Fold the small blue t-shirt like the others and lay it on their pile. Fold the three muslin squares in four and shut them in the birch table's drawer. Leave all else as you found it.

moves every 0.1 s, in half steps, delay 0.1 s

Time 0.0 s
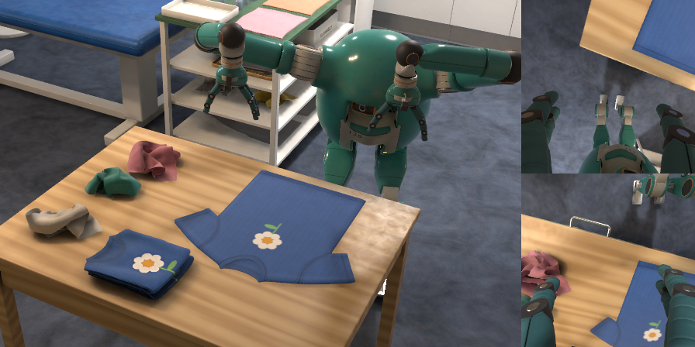C533 R488751720500600500599500484126t500425646i512574647m488574647e469722785 L606749691500600500401500516126t500575645i512426647m488426647e678705704

hold
B504500497
B514500489
B527499479
B540498469
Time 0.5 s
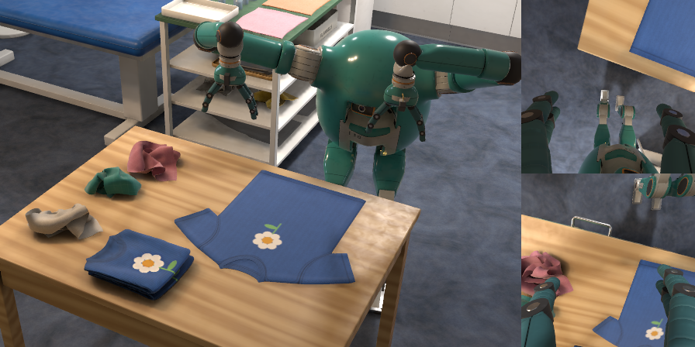C533 R485750719500600500598500481126t500425646i512574647m488574647e467722784 L601748686500600499402500519126t500575645i512426647m488426647e674705696

B551497461
B558496455
B562495452
B562496452
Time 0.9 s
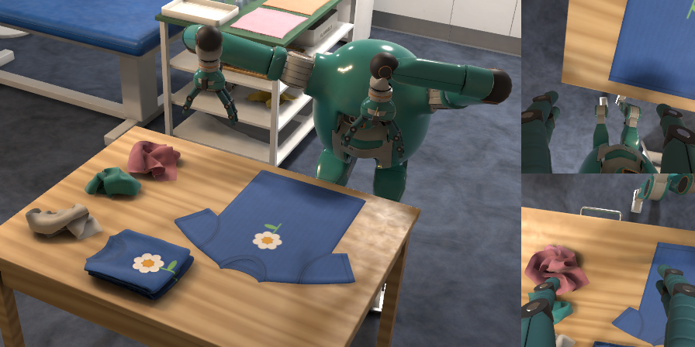C533 R468751712500600500595500468126t500425646i512574647m488574647e459722779 L579749664500600500405500532126t500575645i512426647m488426647e652705665

B559496455
B552497460
B543497466
B531498475
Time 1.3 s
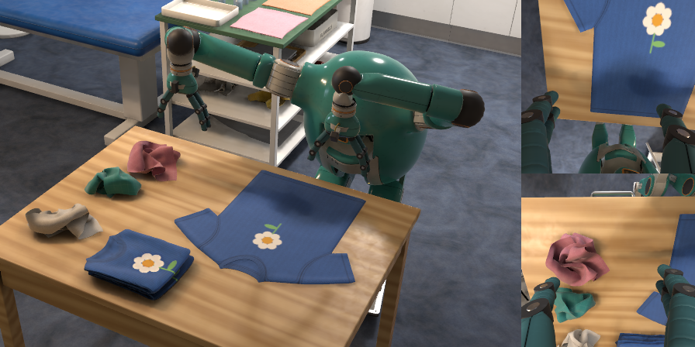C533 R451751707500600500590500457126t500425646i512574647m488574647e451722775 L556749646500600500410500543126t500575645i512426647m488426647e629705639

B518499485
hold
hold
hold
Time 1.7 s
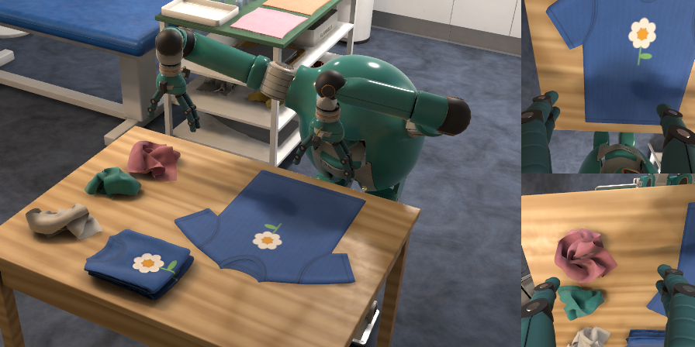C533 R448751707500600500589500454126t500425646i512574647m488574647e449722775 L551749643500600500411500545126t500575645i512426647m488426647e623705634

hold
hold
hold
hold
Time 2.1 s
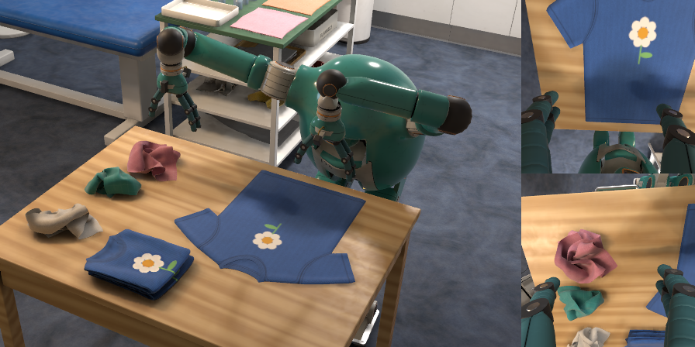C533 R448751707500600500589500454126t500425646i512574647m488574647e449722775 L551749643500600500411500545126t500575645i512426647m488426647e624705634

R507500485500494500500t500501500i500499500m500499500 L497500492500494500500t500499500i500501500m500501500
R515500467500486500500t500505502i500496501m500496501 L495500484500486500500t500495502i500504502m500504502
R524502448500476500500t500503500i500497500m500497500 L492502475500478500500t500497500i500503500m500503500
R529502435500470500500t500507502i500495502m500495502 L487504469500470500500t500493503i500505502m500505502
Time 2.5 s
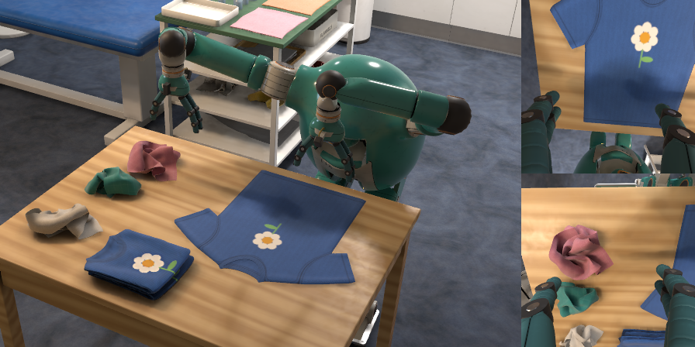C533 R451751701500600500593500464125t500429647i512571647m488571647e448720769 L550749640500600500407500537126t500572646i512429648m488429648e623705634

R532502431500470500500t500517504i500488503m500488503 L487504467500468500500t500484504i500513503m500513503
R530504433500468500500t500502499i500497499m500497499 L487506467500468500500t500498499i500502499m500502499
R528506433498468500500t500498497 L487506467500468500500i500499498m500499498
R529506435498468500500t500495497i500502498m500502498 L487508467500468500500t500504496i500498497m500498497
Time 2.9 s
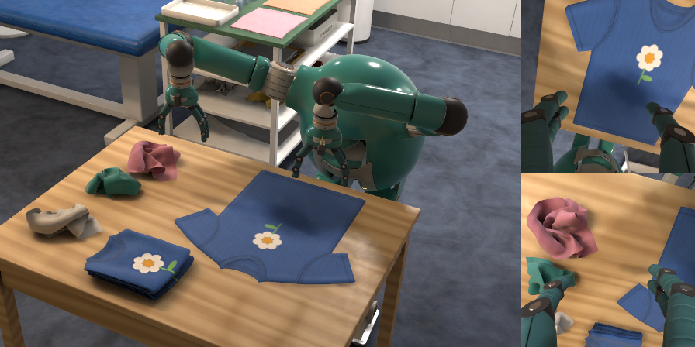C533 R457752686500600500599500486112t500435647i512564648m488564648e448718755 L547750633500600500401500513114t500566647i512435648m488435648e620706633

R527506437500468500500t500501499i500498499m500498499 L487510467498468500500t500499499i500501499m500501499
R525508438500468500500t500504499i500496499m500496499e511490441 L487510469498468500500t500496499i500503499m500503499
R525510438500468500500t500505500i500496500m500496500 L487510469500470500500t500495500i500504500m500504500
R525508440498468500500i500496500m500496500 L487512467500468500500i500505500m500505500
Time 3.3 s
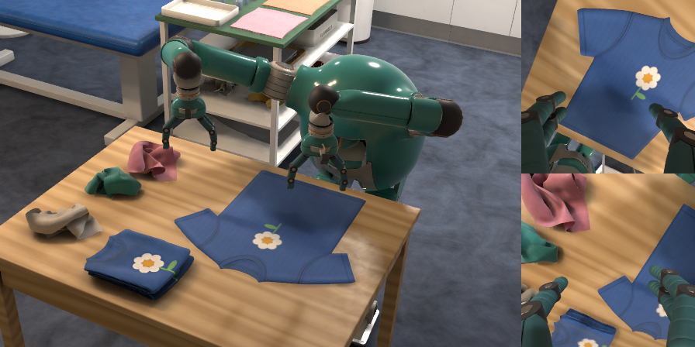C533 R463753673500600501599500510107t500438646i512561647m488561647e450716742 L544752626500600500401500490109t500563646i512437647m488437647e617707633

R523510442498468500500t500502500i500495500m500495500 L487512467500468500500i500505500m500505500e486502501
R519512444500468500500t500506500 L487514469500468500500t500494500i500505500m500505500e486498503
R519514444500470500500t500508500i500495500m500495500 L487514469498468500500t500492500i500505500m500505500e486502501
R519514444498470500500t500506500i500495500m500495500 L487516469498468500500t500491500i500505500m500505500
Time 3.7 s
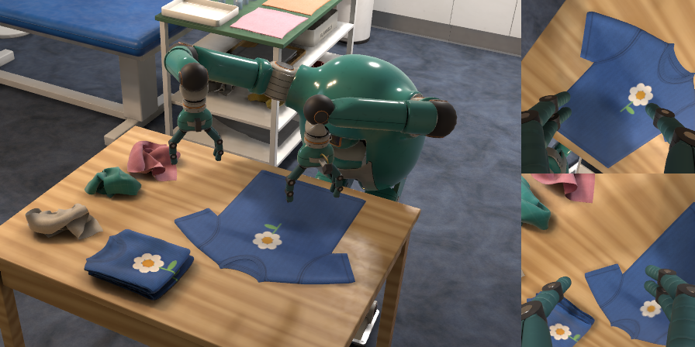C533 R467756660500600501594499534095t500444646i512556647m488556647e454717730 L542755619500600500406500466096t500557646i512443647m488443647e614707633

R519514446498468502500t500506500i500495500m500495500 L487518469500470500500t500494500i500505500m500505500
R518516446500468502500i500495500m500495500 L487520469500470500500t500494500i500505500m500505500
R516516448500468500500t500506500i500495500m500495500 L487520469500468500500t500495500i500505500m500505500
R514516449498468500500t500504500i500495500m500495500 L487520469498468500500t500497500i500505500m500505500
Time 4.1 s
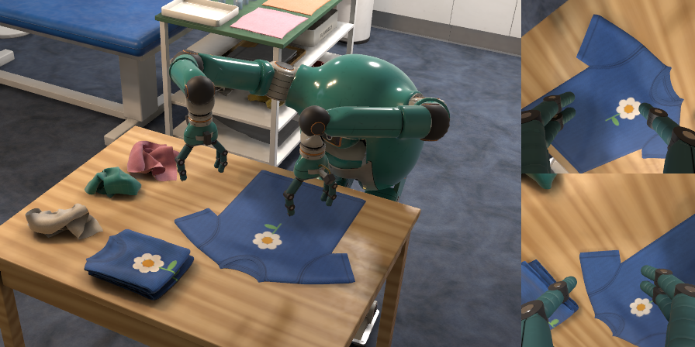C533 R471759648500600501583500555083t500450646i512550647m488550647e458718719 L539759612500600500417500445083t500549646i512449647m488449647e610710633

R514518451498468500500t500506500i500495500m500495500 L487520469498468500500t500496500i500505500m500505500
R514520453500468500500t500504500i500495500m500495500 L487522469500468500500i500505500m500505500
R512520453500468500500t500506500i500495500m500495500 L487524469500468500500t500494500i500505500m500505500
R512520453498468500500t500504500i500495500m500495500 L487526469500468500500t500496500i500505500m500505500
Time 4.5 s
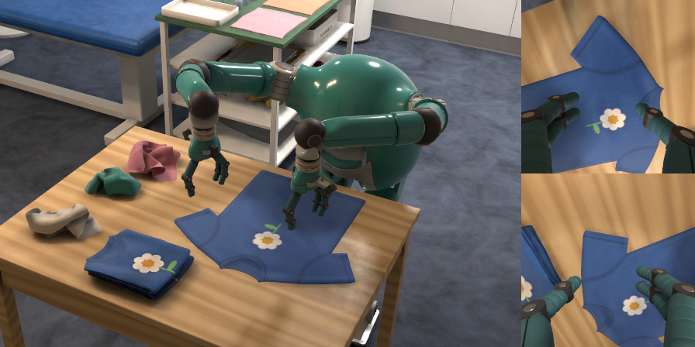C533 R474763638500600501568499573071t500456646i512544647m488544647e464721709 L536764605501600500432501427072t500544646i512455646m488455646e605713633

R512520453498468500500t500506500i500495500m500495500 L487524469498468500500t500494500i500505500m500505500
R510522455500470502500i500495500m500495500 L487526469498470500500i500505500m500505500
R508526457500474502500t500504500i500495500m500495500 L487528469500474500500t500496500i500505500m500505500
R506532457498480500500t500505500i500495500m500495500 L487532471500480502500t500495500i500505500m500505500
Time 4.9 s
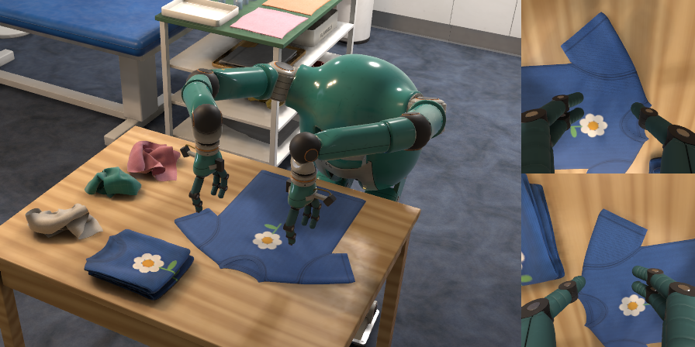C533 R476768628500600501550499587060t500462646i512539647m488539647e471724700 L534769599501600500450500413061t500539646i512461646m488461646e599718633

R505544459498488500500t500505500i500495500m500495500 L487542471500488502500t500495500i500505500m500505500
R505554461t500505500i500495500m500495500 L487550471t500495500i500505500m500505500
R503552470t500504500i500495500m500495500 L490548477t500495500i500505500m500505500
R500540480t500505499i500497500m500497500 L492536483t500497500i500505500m500505500
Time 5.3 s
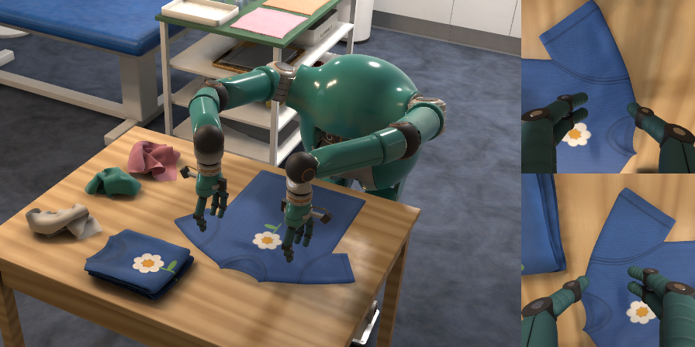C533 R477778620500600500545500589048t500467646i512533647m488533647e477729694 L531779593500600501455501411049t500533646i512467647m488467647e594725633

R499522490t500514496i500490498m500490498 L497518492498500500500t500491498i500506499m500506499
Rt500504499i500497499m500497499 L498506498t500499500i500502500m500502500
Rt500496501i500500501m500500501
Ri500503501m500503501
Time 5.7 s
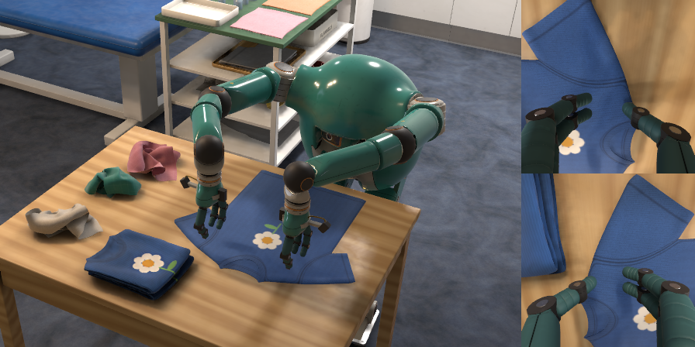C533 R477781619500600500545500589038t500473644i512528646m488528646e478731693 L531781592500600500455500411042t500529645i512470646m488470646e592726634

Lt500502500
hold
R500500500 L502502500
R502508500 L502508500
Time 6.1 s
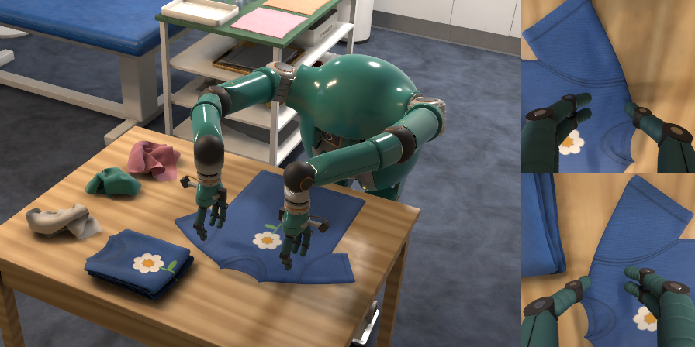C533 R477781619500600500545500589044t500469646i512530647m488530647e478731693 L531781592500600500455500411044t500531646i512470647m488470647e593726633

R502520500 L502518500
R502532500 L502530498
R502538498 L504538498
R502534498 L504534500
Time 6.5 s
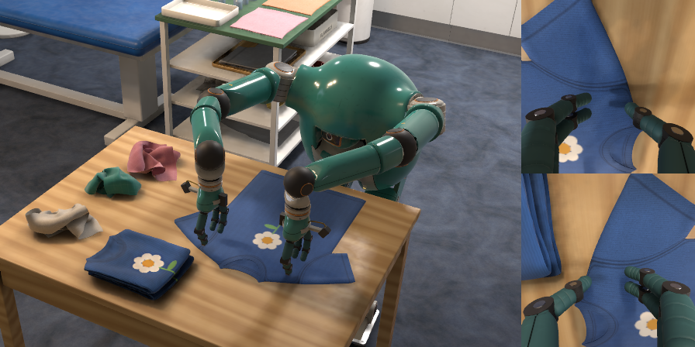C533 R478787619500600500545500589044t500469646i512530647m488530647e477734693 L531787591500600500455500411044t500531645i512470647m488470647e594729632

R504524500 L502524500
R502512500 L502512500
R500504500
hold
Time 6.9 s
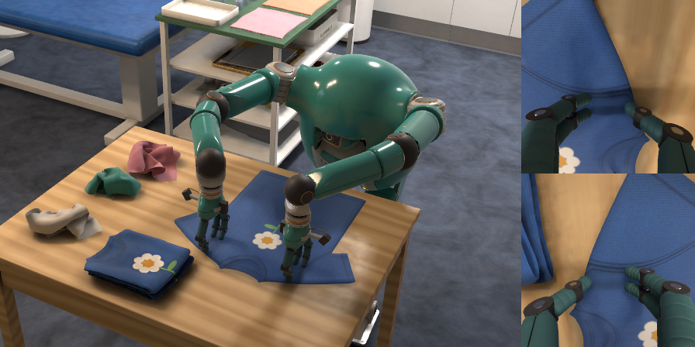C533 R478790619500600500545500589044t500469646i512530647m488530647e477736693 L532790591500600500455500411044t500531645i512470647m488470647e595730632

hold
R500502500 L500502500
R500504500 L500504500
R500506500 L500506500
R500506500
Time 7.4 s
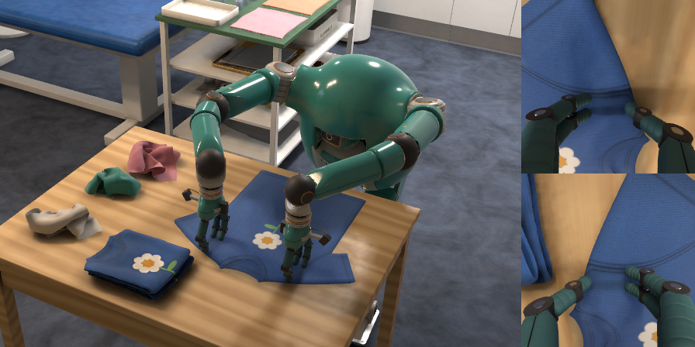C533 R478791619500600500545500589043t500469646i512529646m488529646e477736693 L532790592500600500455500411044t500531645i512470646m488470646e595730631

R500508500
L500508498
hold
R500508498i500501501m500501501
Ri500502501m500502501
hold
Lm500499501
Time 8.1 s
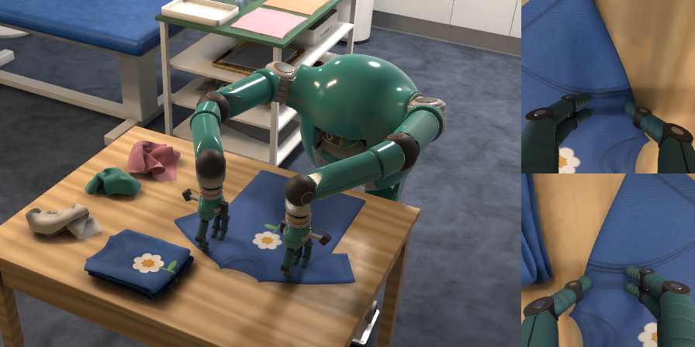C533 R478791619500600500545500589043t500469646i512529646m488529646e477736693 L532791591500600500455500411044t500531645i512470646m488470647e594730632

Li500499501
hold
R500508498502500500500i500502501m500502501 L500508498502500498500
R500508498504500500500 L500508498504500498500
R500508498504500500500t500504499i500498500m500498500 L500508498504502498500t500496499i500503499m500503499
R500508500t500512497i500492498m500492498 L500508500t500488497i500509498m500509498
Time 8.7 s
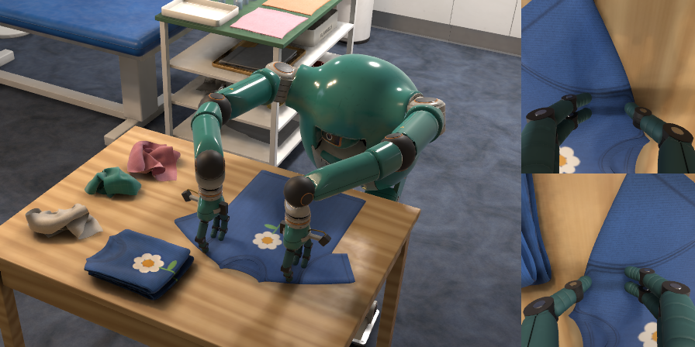C533 R478791619501600502545498589043t500470645i512529647m488529647e479736691 L532791591501600502455502411043t500531645i512470647m488470647e592731632

Rt500518495i500486497m500486497 Lt500481494i500515496m500515496
Rt500515496i500487497m500487497 Lt500483495i500514497m500514497
R498506498500500500500t500509498i500490499m500490499 Lt500490498i500510498m500510498
Rt500502501i500496500m500496500 L500504498t500498501i500504500m500504500
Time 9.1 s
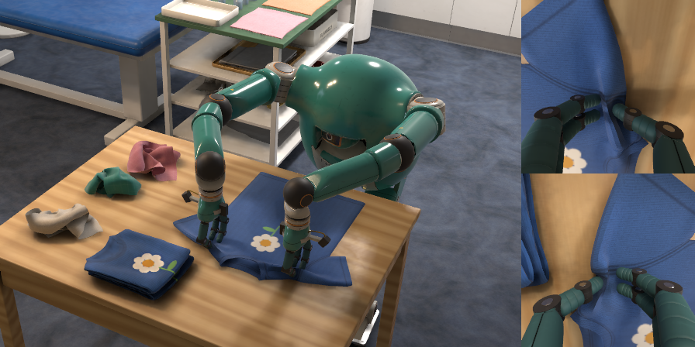C533 R478792619501600503545497589012t500487641i512516644m488516644e478737691 L532791591501600503454503411010t500512640i512485643m488485643e592732632

R500506500t500499502i500499501m500499501 L500506498t500502503i500500502m500501502
Rt500497502 Lt500504503m500499502
Rt500497502i500502502m500501502 Lt500504503i500498502m500498502
R498508498t500497502m500502502 L500508500
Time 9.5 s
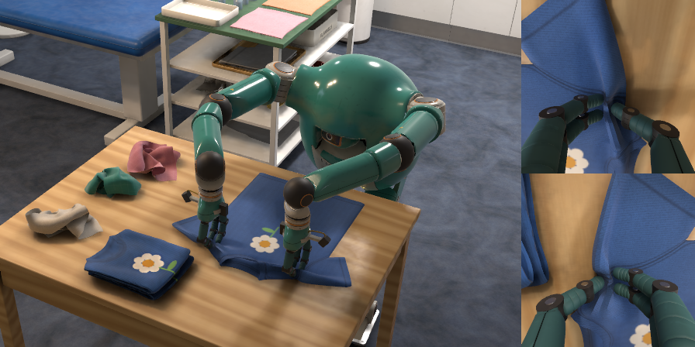C533 R478792619501600502545498589011t500486643i512514644m488515644e478737691 L532791591501600502454503411010t500513643i512486644m488486644e592732632

Rt500496502i500503502m500503502 Lt500504502
Rt500494502i500505502m500505502 Lt500507502i500495502m500495502
Rt500491502i500508502m500508502 Lt500510502i500491502m500491502
Rt500491502i500509502m500509502 Lt500511502i500491502m500490502
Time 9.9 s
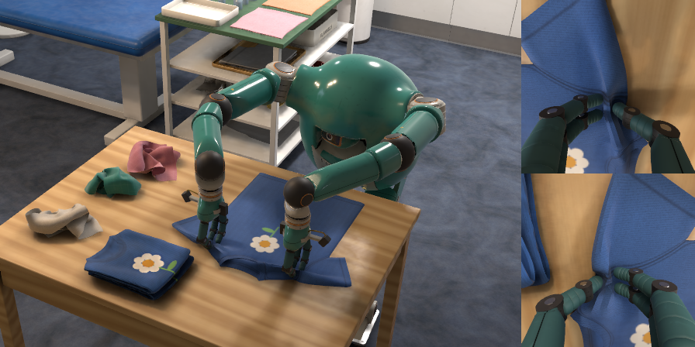C533 R478791619501600502545498589017t500482644i512516645m488517645e478736691 L532791592501600502454502411016t500517644i512484645m488484645e593731632

R500508498t500491502i500509502m500509502 Lt500510502i500491501m500491501
Rt500492501i500508501m500508501 L500510498t500509502i500492501m500492501
Rt500493501i500507501m500507501 L500508498t500508502i500493501m500493501
Rt500494501i500506501m500506501 Lt500508502
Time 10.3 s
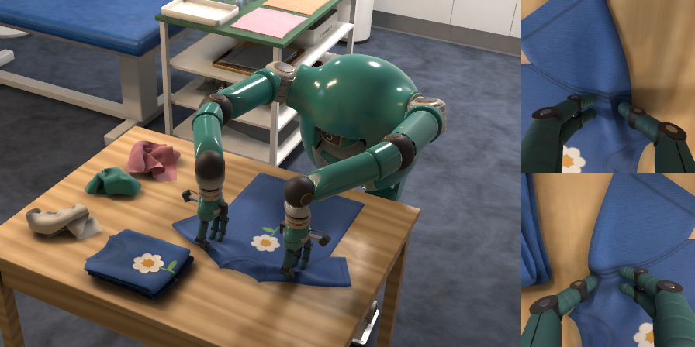C533 R478791619501600502545498589032t500475645i512524646m488524646e479736691 L532791591501600502454502411031t500523644i512476646m488476646e593731632

Rt500502500i500498500m500498500 Lt500498500i500502500m500502500
R500508500t500515496i500489497m500489497 Lt500485496i500512497m500513497
Rt500525490i500480494m500480494 Lt500475490i500521493m500521493
Rt500526488i500479492m500479492 Lt500475488i500521492m500521492
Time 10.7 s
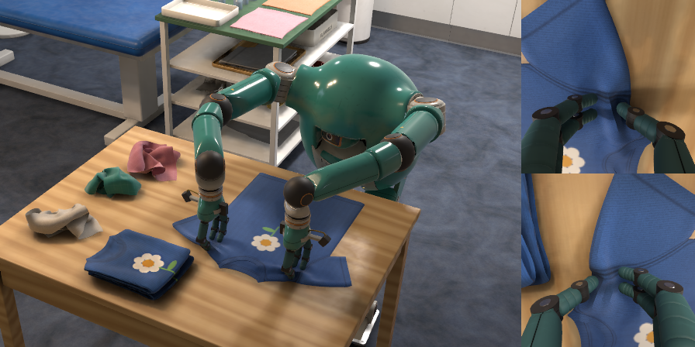C533 R478792619501600502545497589010t500488641i512515644m488515644e479737691 L532791591501600502454503411009t500511641i512485643m488486643e593732632

Rt500516493i500485495m500485495 Lt500485493i500514495m500514495
R500504500t500506499i500493499m500493499 Lt500495500i500507500m500506500
Rt500500502i500497501m500497501 L500504500t500500502i500502501m500501501
R500506500t500497503i500500501m500500501 Lt500503503i500500502m500500502
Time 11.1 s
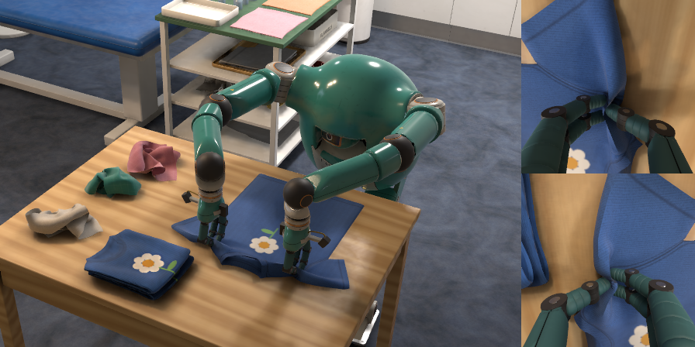C533 R478792619501600502545498589000t500494639i512509643m488509643e478737691 L532791591501600502454503411000t500506640i512490643m488491643e592732632

Rt500496503i500501501m500501501 L500508500t500503503m500499502
Rt500496503i500502502m500502502 Lt500504503i500498502m500498502
Rt500496502i500503502m500503502 Lt500504502i500497502m500497502
R498510498t500494502i500505502m500505502 Lt500506502i500495502m500495502
Rt500492503i500508503m500508503 Lt500509503i500493502m500492502
R500510500t500491503i500509503m500509503 L500508498t500509503i500492502m500492502
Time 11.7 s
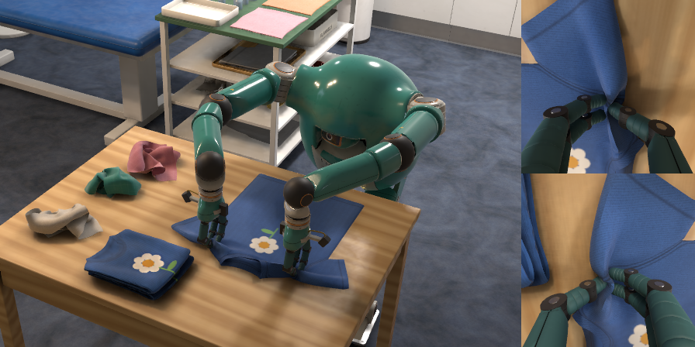C533 R478792619501600502545498589004t500489643i512510644m488510644e479737691 L532791592501600502454502411004t500510643i512489644m488490644e592731632

R500510500t500491503i500509503m500509503 Lt500509503i500492502m500492502
R498510500t500492503i500509503m500508503 Lt500509502i500493502m500493502
R498510500t500495502i500506502m500505502 Lt500501501i500499501m500499501
Rt500501500i500499500m500500501 Lt500494499i500505499m500505499
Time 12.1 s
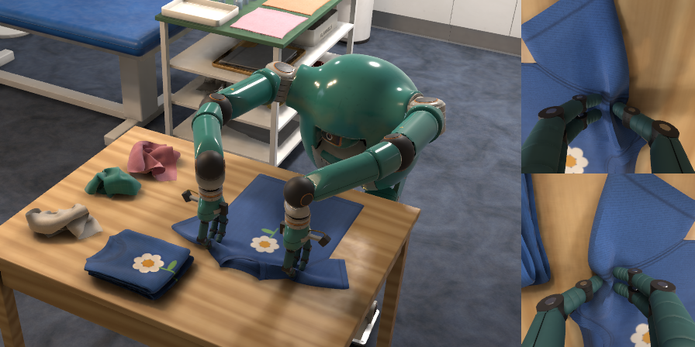C533 R478791619501600502545498589016t500483645i512516646m488516646e478736691 L532791591501600502454502411016t500516644i512483646m488483646e592731632

R500510498t500507498i500494499m500495499 L500508500t500485494i500512496m500512496
Rt500512496i500490497m500491497 Lt500481491i500516494m500516494
R498508500t500518492i500485495m500486495 L500506498t500482491i500515494m500515494
R498506500t500517491i500485494m500486494 Lt500488494i500511496m500510496
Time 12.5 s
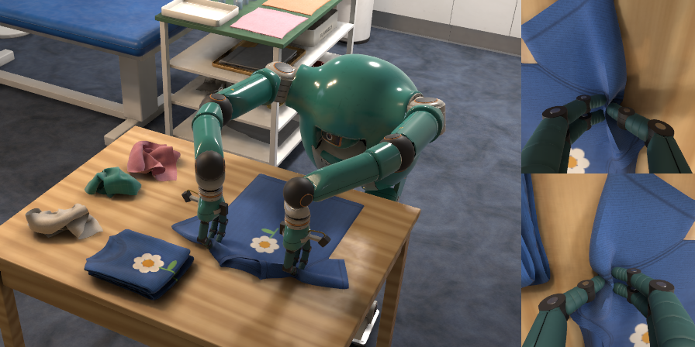C533 R478792619501600502545497589001t500491642i512509644m488510644e478737691 L532791592501600502454503411000t500506641i512491643m488491643e592732632

Rt500510496i500491497m500491497 L500506498t500491497i500508498m500508498
R500506498t500505499i500495499m500495499 Lt500494498i500506499m500505499
Rt500502500i500498500m500497500 L500508500t500496499i500504499m500504499
R498508498t500500501i500499500m500499500 Lt500498500i500503500m500502500
Rt500502500i500497500m500497500 Lt500496499i500504499m500504499
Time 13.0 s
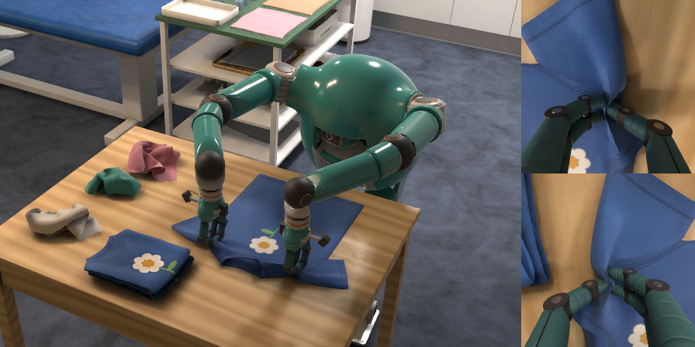C533 R478791619501600502545498589000t500492643i512508645m488509645e479737691 L532791592501600502454503411000t500507643i512491644m488491644e592731632

Ri500498500 L500508498
Rt500508497i500493498m500493498 Lt500488494i500510496m500510496
Rt500515493i500487495m500487495 Lt500482490i500515494m500515494
Rt500521487i500482491m500482491 Lt500479488i500518492m500518492
R500508500t500522486i500481490m500480490 Lt500479487i500518491m500518491
Rt500523486i500481490 Lt500478486i500518491m500519491
hold
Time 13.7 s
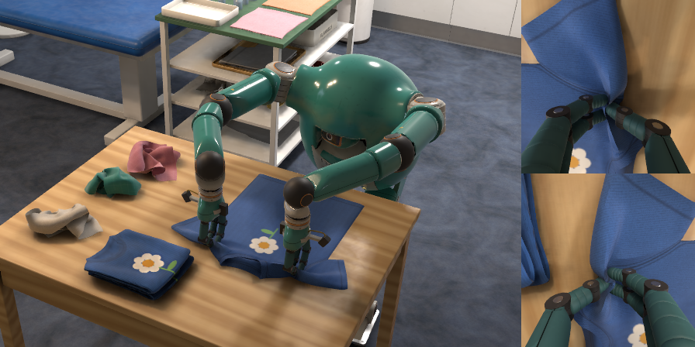C533 R478791619501600502545498589000t500494643i512507645m488508645e478736691 L532791592501600502454503411000t500506642i512492644m488492645e592732632

R498508498
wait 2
R498502498i500481490 L500504498
R498496500 L498498498498500500500
R500486500498500500500 L498486500
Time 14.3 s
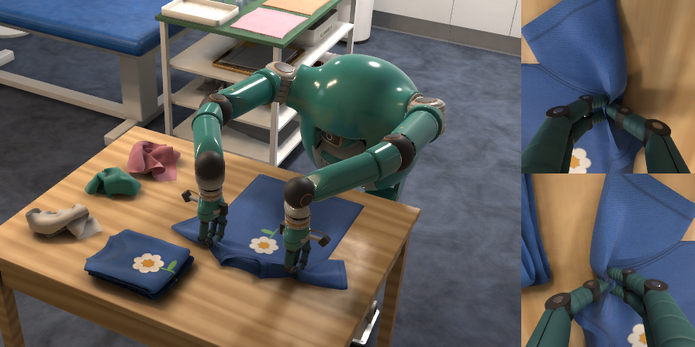C533 R478791619501600503545497589000t500494643i512507645m488508645e479736691 L531791591501600502454502411000t500506642i512492644m488492645e592731632

R500474500 L500474500498498500500
R500464500498500500500 L500466500498498502500i500518491
R500462500496500502500 L500464500496500502500
R500458500492500505500 L500458500492500503500
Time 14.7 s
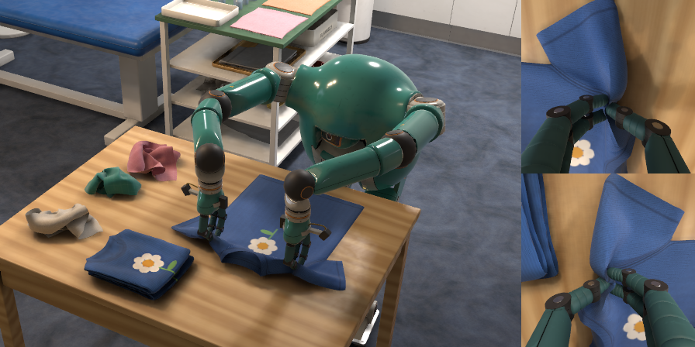C533 R478785619501600501545499589000t500494643i512507645m488508645e478734692 L532785591500600501455501411000t500506642i512492644m488492645e593729633

R502452500488500505500 L500454500488500505500
R502446498487500507500 L502446498487500507500
R504442496487500507500 L504442496487500507500
R504438496487500507500 L503436494487500507500
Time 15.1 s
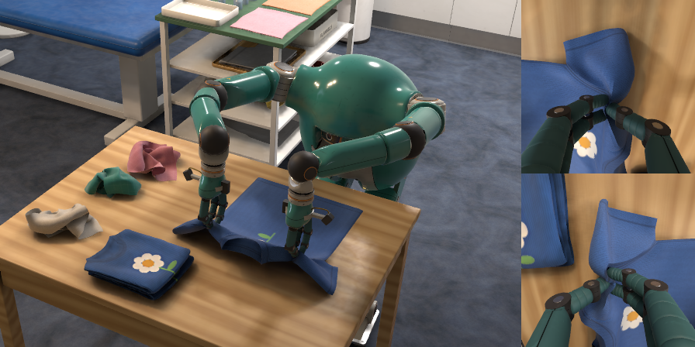C533 R478773618495599491545510589000t500494643i512507645m488508645e475727696 L532773591496599491455490411000t500506642i512493644m488493645e599720632

R503432494487500507500 L503434494487500507500
R503430494487500507500 L503430494487500507500
R505430492486500505500 L503428492487500507500
R503428492487500507500 L505428492487500507500
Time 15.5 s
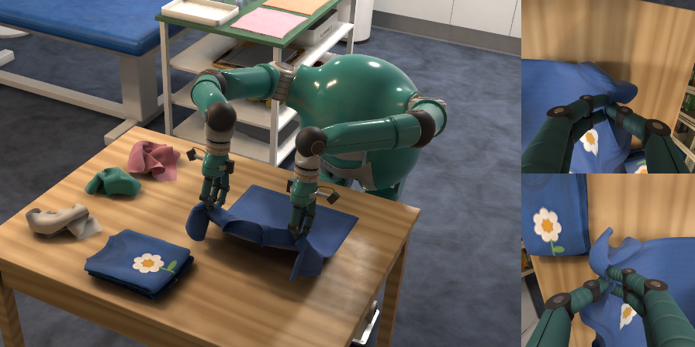C533 R479758616491598481544522587000t500494643i512506645m488507645e475720699 L532758589490598480456478413000t500506642i512493644m488493645e604712634

R503428492487500507500 L505430492487500507500
R503430492487500507500 L503430492487500507500
R503432492487500507500 L503430490487500507500
R503434490487500507500 L501432490487500507500
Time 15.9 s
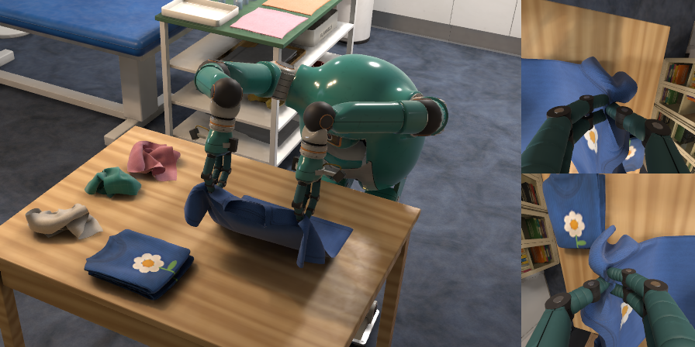C533 R480743614485595471543532584000t500494643i512506645m488507645e477713700 L533743587485594471458467416000t500506642i512493644m488493645e607706636

R503434490487500507500 L501436492487500507500
R501436492485500507500 L501436492485500507500
R501436492485500507500 L501436490485500507500
R501436492487500509500 L501438490485500507500
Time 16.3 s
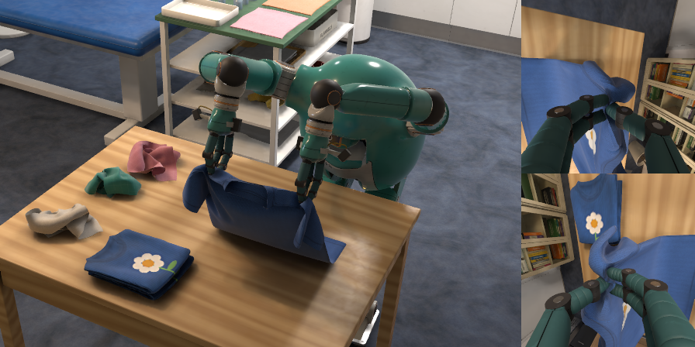C533 R480729612481590461541543580000t500494643i512506645m488507645e480707701 L533729585480590461460456420000t500506642i512493644m488493645e608701639

R501436490487500509500 L501438490485500507500
R501436488485500507500 L501436490487500507500e500474520
R501436488485500507500 L499436490487500507500
R499436490485500507500 L499436488485500507500
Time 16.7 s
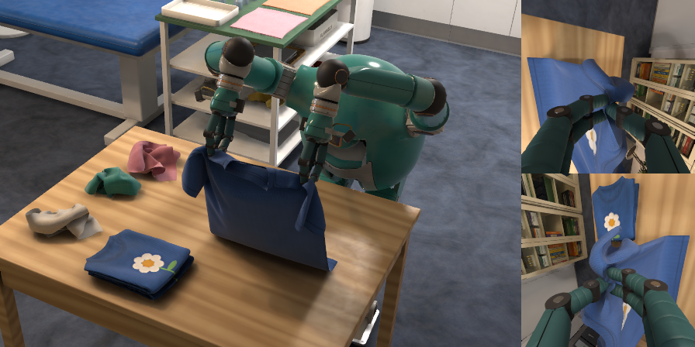C533 R480715609476584452538554575000t500494643i512506645m488507645e485702701 L533715582476584452462446425000t500506642i512493644m488493645e608696642

R501436488485500507500 L499436486485500507500
R499436488487500509500 L499436488485500507500
R499438488487500509500 L499440488487500507500
R501450490489500507500 L499450490488500505500
